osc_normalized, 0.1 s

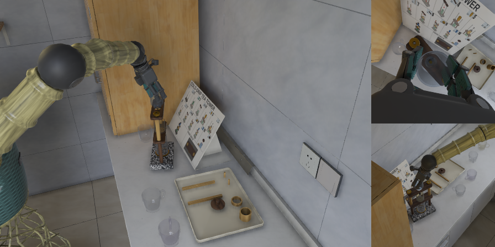R 786 107 1134, 35 9 -93, 26 -97 0, 57. Camera 519 -1140 1775, 26 81 -53, 94 -33 -4

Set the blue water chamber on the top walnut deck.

[0.000, -0.004, -0.038, 0.000, 0.000, 0.000, 0.12]
